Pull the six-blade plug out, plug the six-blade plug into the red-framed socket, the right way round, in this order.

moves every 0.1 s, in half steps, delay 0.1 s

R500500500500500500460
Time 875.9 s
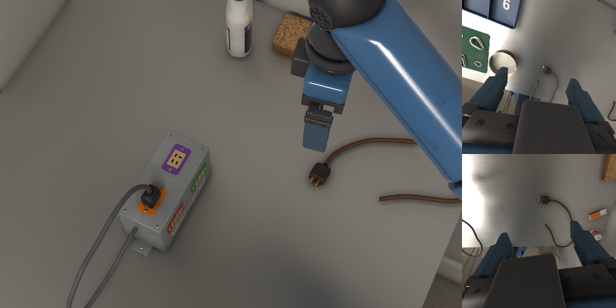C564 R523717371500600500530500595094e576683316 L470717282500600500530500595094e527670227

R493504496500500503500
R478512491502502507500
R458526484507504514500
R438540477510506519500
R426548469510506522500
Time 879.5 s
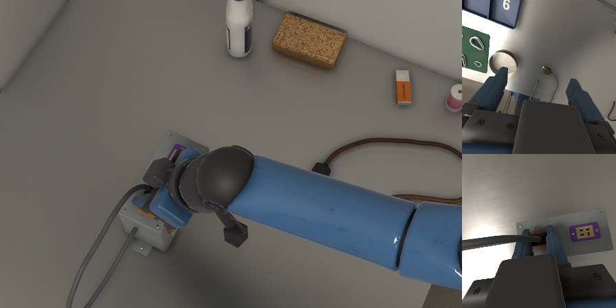C564 R463753358449581527546500589025e561678310 L470717282500600500530500595094e527670227

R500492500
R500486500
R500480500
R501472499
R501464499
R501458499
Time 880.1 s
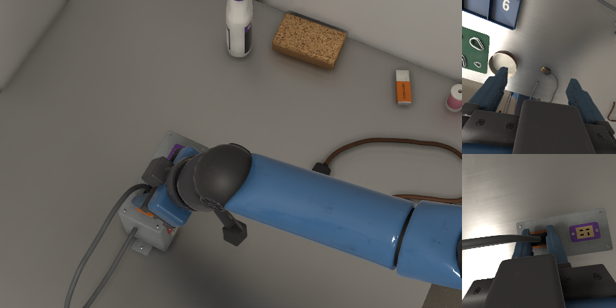C564 R463752358450582526546500589025e562679309 L469717282500600500530500595094e527670227

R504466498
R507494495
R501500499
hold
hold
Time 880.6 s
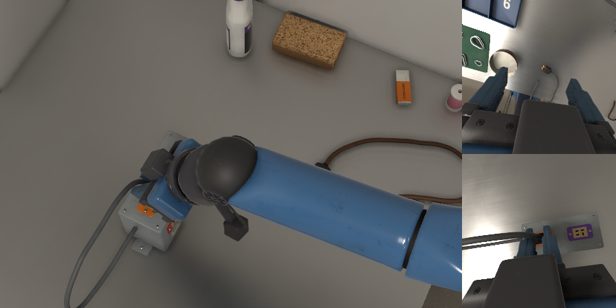C564 R463745358448581527546500589009e563679309 L470716281500600500530500595094e527670227

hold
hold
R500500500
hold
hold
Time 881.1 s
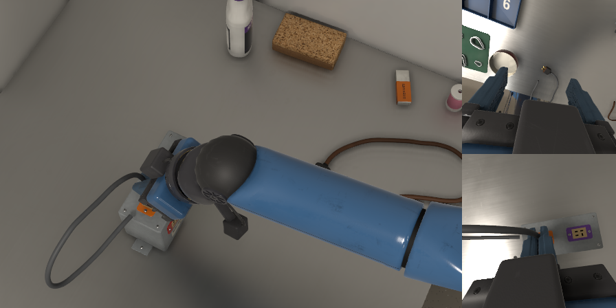C564 R463745358449581527546500589006e563680309 L470717282500600500530500595094e527670227

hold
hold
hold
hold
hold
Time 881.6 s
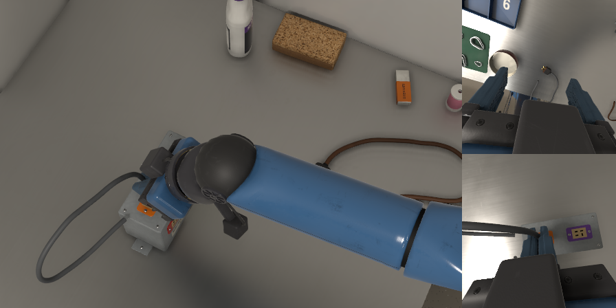C564 R463745358449581527546500589006e563680309 L470717282500600500530500595094e527670227

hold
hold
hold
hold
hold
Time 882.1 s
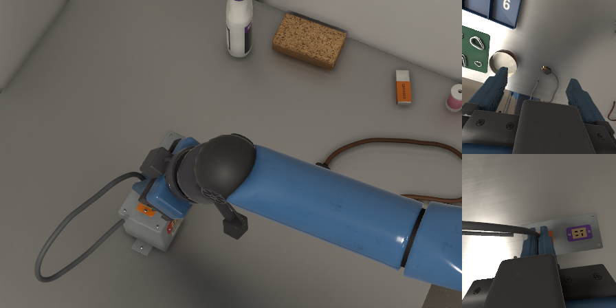C564 R463745358449581527546500589006e563680309 L470717282500600500530500595094e527670227

hold
hold
R500500500500500500534
hold
hold
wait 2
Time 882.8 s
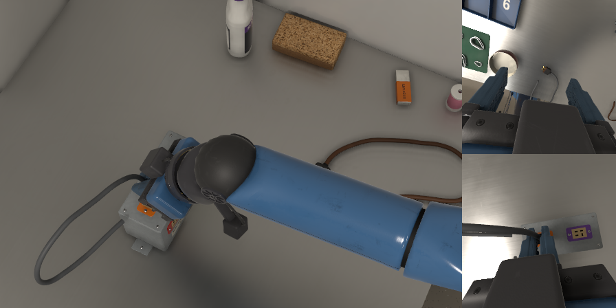C564 R463745358449582527546500589017e563680309 L470717282500600500530500595094e527670227

R500498500
hold
hold
R500504500
R500514500
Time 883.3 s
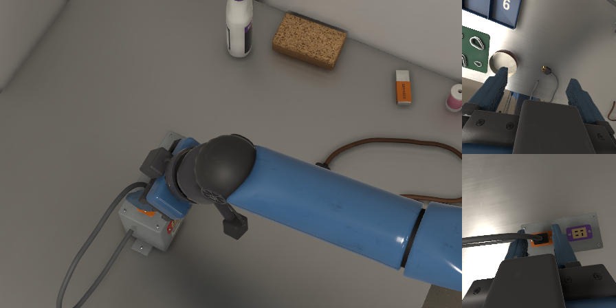C564 R463746358449582527546500589040e563680309 L470717282500600500530500595094e527670227

R501524499
R500528497
R499522499
R500510500
hold
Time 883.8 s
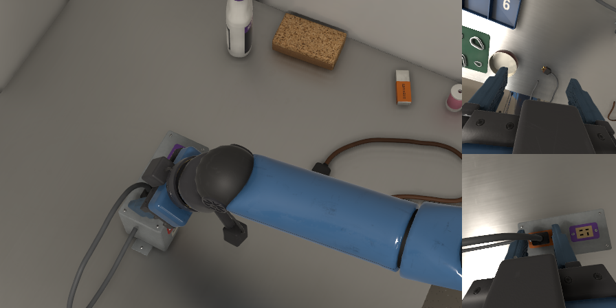C564 R463752358449582527546500589040e561679309 L470717282500600500530500595094e527670227

hold
R500500500500500500460
R500500500
hold
hold
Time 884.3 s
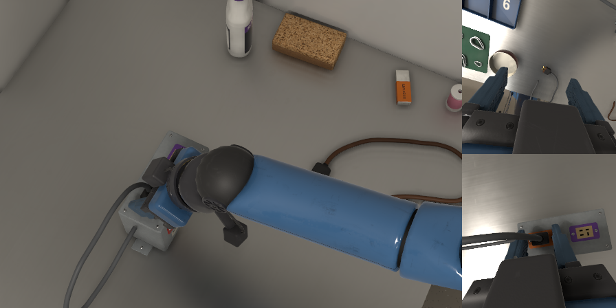C564 R463752358449581527546500589040e561679310 L470717282500600500530500595094e527670227

hold
hold
hold
hold
hold
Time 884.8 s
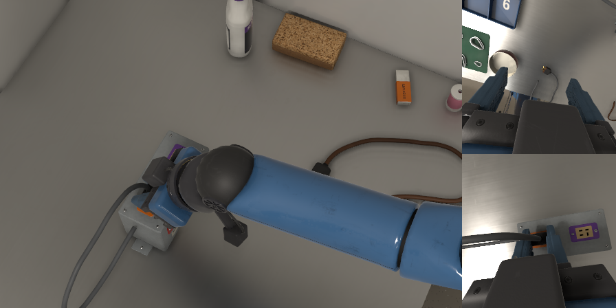C564 R463752358449581527546500589025e561679309 L470717282500600500530500595094e527670227

hold
R501494499
R501486499
R501478499
R501468499
R501466499
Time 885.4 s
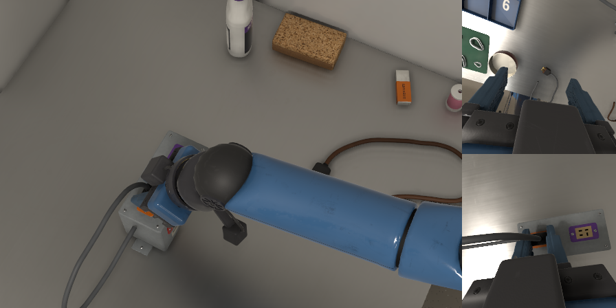C564 R462749358449582527546500589025e562679309 L469717282500600500530500595094e527670227

R503478497
R501492499 L501500499
hold
hold
R499500501
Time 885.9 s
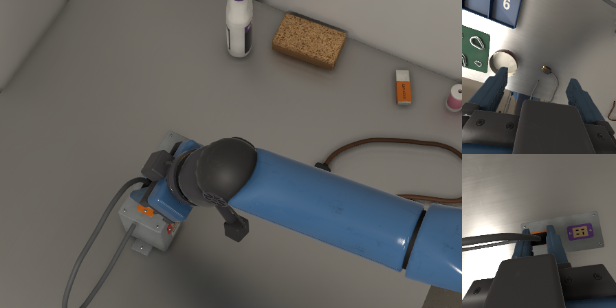C564 R463747358449582527546500589025e563680309 L470717282500600500530500595094e527670227

hold
hold
hold
hold
R500500500
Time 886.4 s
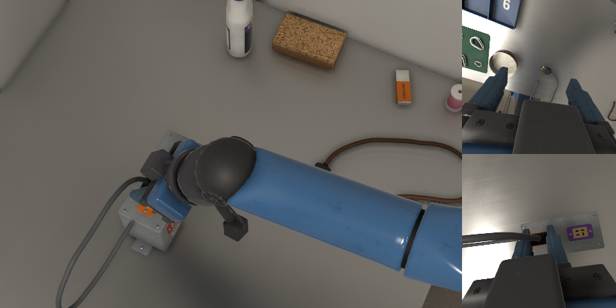C564 R463746358449581527546500589025e563680309 L470717282500600500530500595094e527670227

hold
hold
hold
hold
hold
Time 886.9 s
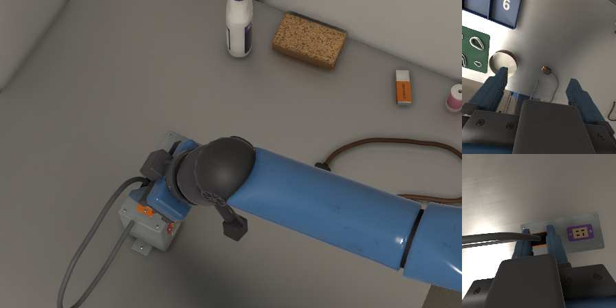C564 R463746358449582527546500589025e563680309 L470717282500600500530500595094e527670227

R507480495503496503500
R516460490507492507500
R526440486512490508500
R534428479516488506500
R545430473517484505500
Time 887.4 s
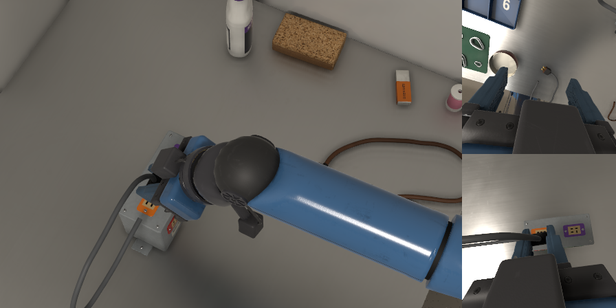C564 R467736356444577529541495591025e571683305 L470717282500600500530500595094e527670227

R552446468520480502500
R542484473524476500500
R526518483527472497500
R511522494533464489500
R501510499541454480500
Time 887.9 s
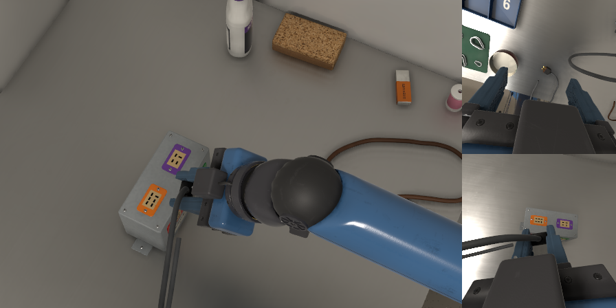C564 R478730349437571532519474595025e586688297 L470717282500600500530500595094e527670227

R499502499551442473500
R501498499559434469500
R501498499562430469500
R501498499562430469500
R501498501563430468500
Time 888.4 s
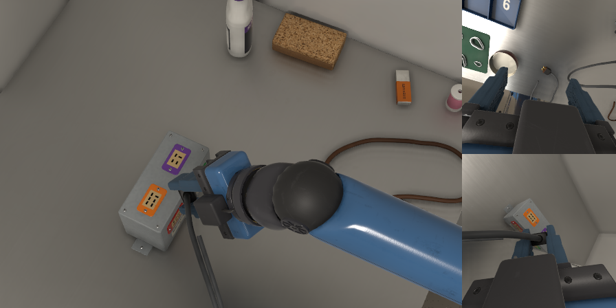C564 R477731349437571532451432554025e587689297 L470717282500600500530500595094e527670227

R501500501563430468500
R500500500563430468500
R500500500563430468500
R500498500563430468500
R501498499560430468500
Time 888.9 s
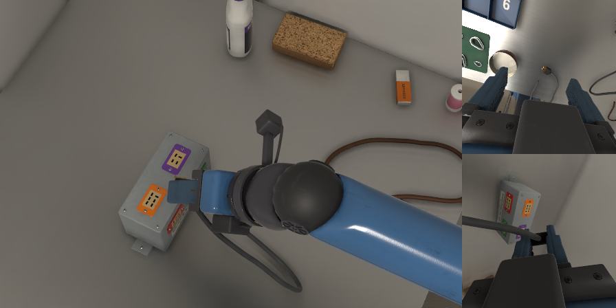C564 R477731349437571533422442477025e587689297 L470717282500600500530500595094e527670227

R501498499554438473500
R503506500547448477500
R517536493539460483500
R530566487531470492500
R524584491524480500500
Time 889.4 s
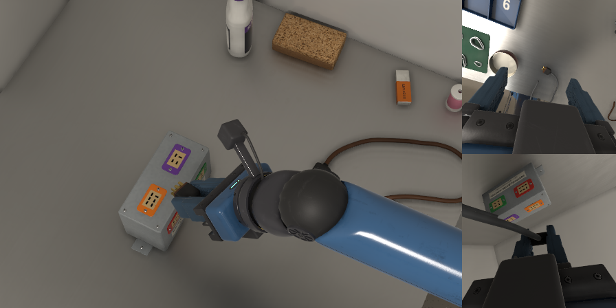C564 R481739348435569533441483421025e591689295 L470717282500600500530500595094e527670227

R508588499521486503500
R496590504517488505500
R492588506516490506500
R492572506516490503500
R493548505517490502500
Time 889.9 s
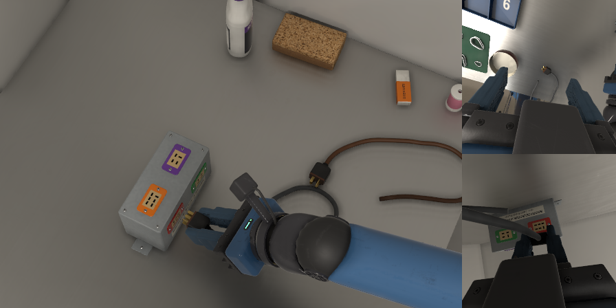C564 R481761349429561536450494413025e588689297 L470717282500600500530500595094e527670227

R496524502510492501500
hold
R500498500500500500500
hold
hold
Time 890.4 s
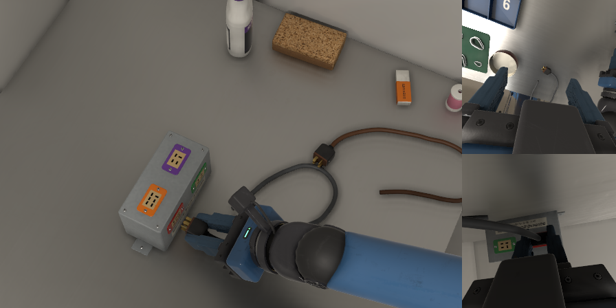C564 R480765349428558537454500411025e583688299 L470717282500600500530500595094e527670227

hold
hold
R496498502
R490498505501500501500
R489498506
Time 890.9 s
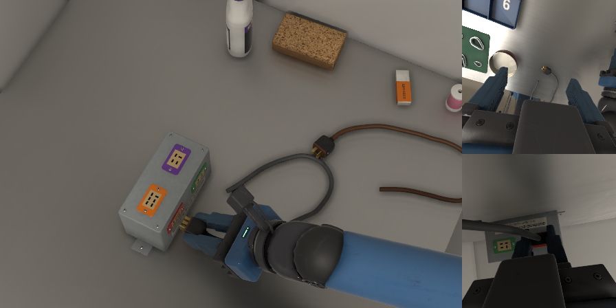C564 R479765350427558537454499411025e583688299 L470717282500600500530500595094e527670227

R490498505
R493500505
R493500505
R495498503
R492498503
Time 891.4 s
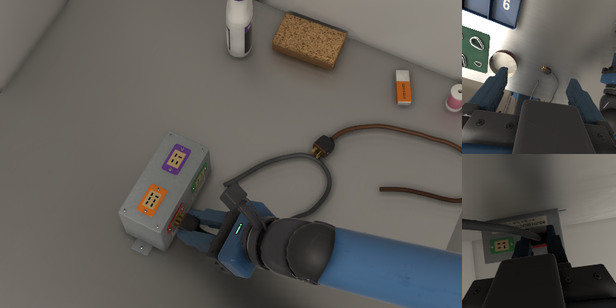C564 R477765351427558537454500411025e580687301 L470717282500600500530500595094e527670227

hold
hold
hold
R488498505
R482498508
R479498511
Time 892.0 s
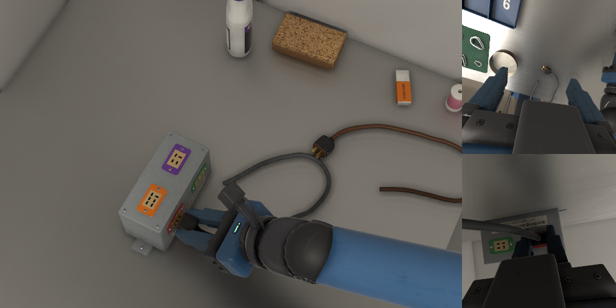C564 R476765351428558537454500411025e579686301 L470717282500600500530500595094e527670227

R474498514
R470498516
R468498518
L493504505
R472498513
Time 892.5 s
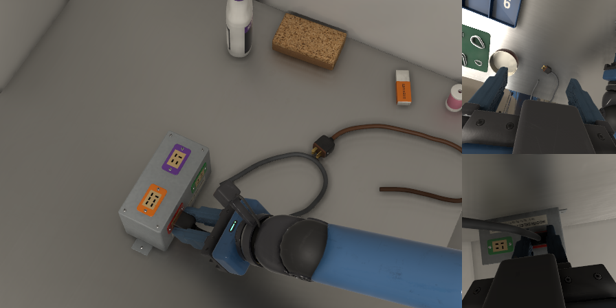C564 R475765352428558537454500411025e576685302 L471716281500600500530500595094e527670227

R482498508
R490498505
R499498501
R503498497
R503498497
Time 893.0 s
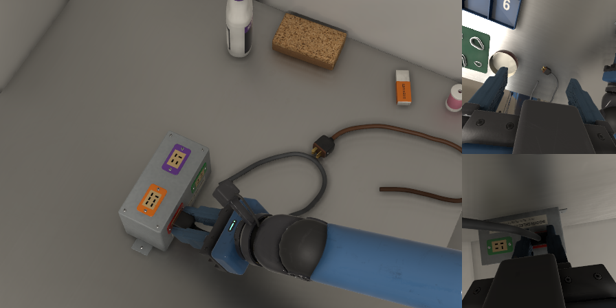C564 R475765352428558537454500411025e577686302 L469717282500600500530500595094e527670227

R503498497
R504498498
hold
R505498497
R503498497 L499500499
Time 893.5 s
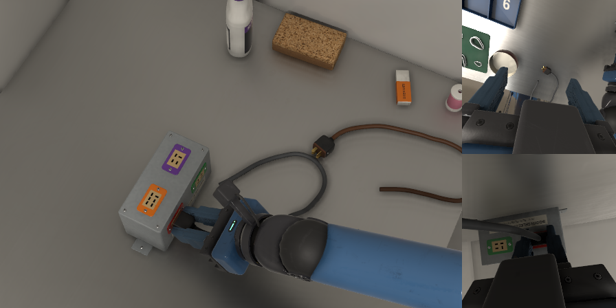C564 R475765352428558537454500411025e578686302 L470717282500600500530500595094e527670227

R497498500
R490498505 L501498499
R482498508
R477498511
L496502504
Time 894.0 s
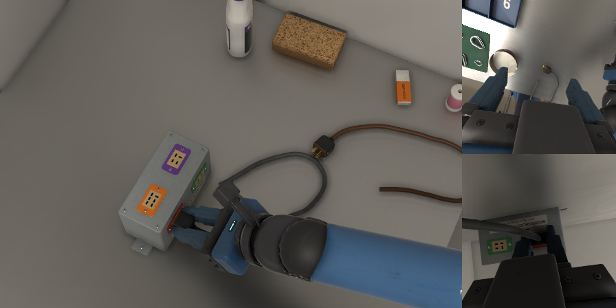C564 R475765352428558537454500411025e576685302 L471716281500600500530500595094e527670227

L493504505
R486498507
R495498503
R496498502
R497498500
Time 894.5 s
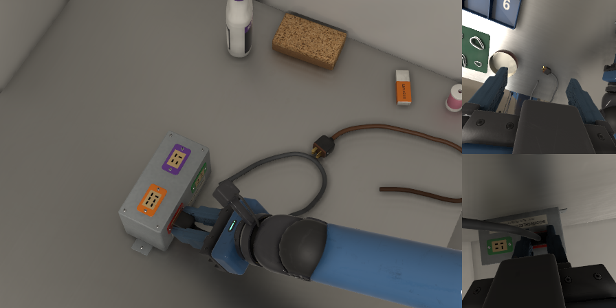C564 R475765352428558537454500411025e577686302 L469717282500600500530500595094e527670227

hold
R496498502 L500500500
hold
R488498505
R479498508
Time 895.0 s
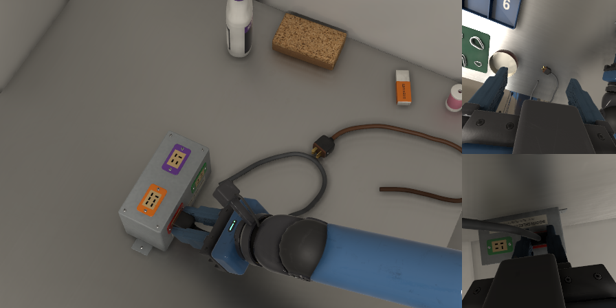C564 R475765352428558537454500411025e577686302 L470717282500600500530500595094e527670227

R472498513
R470498516 L496502502
R468498518
R470498516
R481498510
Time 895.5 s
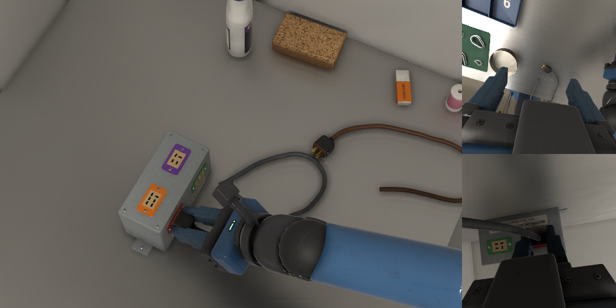C564 R475765352428559537454500411025e575685303 L471716281499600500530500595094e527670227

R492498503
R493498502
R494498500
R493498502 L501500499
R495498503 L501500499
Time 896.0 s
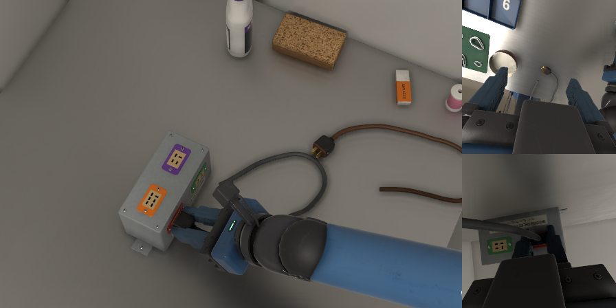C564 R475765352428558537454500411025e577686302 L470717282500600500530500595094e527670227

hold
R496498502
R494498500501500501529 L497500500
hold
hold
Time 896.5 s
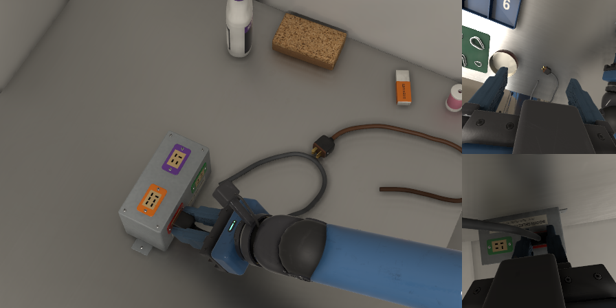C564 R475765352428558538454500411025e577686302 L470717282500600500530500595094e527670227

hold
R496500502
hold
R503496500499500501500
R512488495497502503500
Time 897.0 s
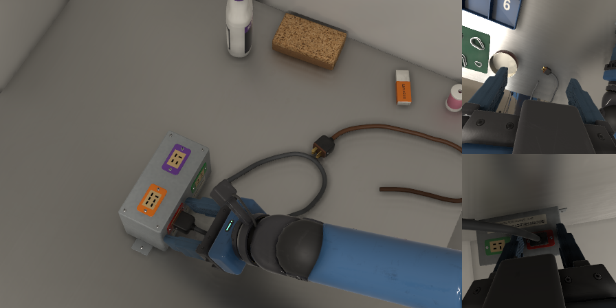C564 R474765352427558537454500411054e577686302 L469717282500600500530500595094e527670227

R521478489495504503500
R527466484490508505500
R530452484486510507500
R532446485486510507500 L500500500
R529446485489510506500
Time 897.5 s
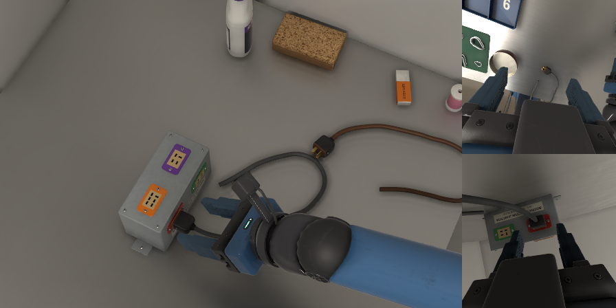C564 R482755348427558537448489415054e591689295 L470717282500600500530500595094e527670227

R521458489492508506500
R514472493495504503500
R505486497
R501494499
hold
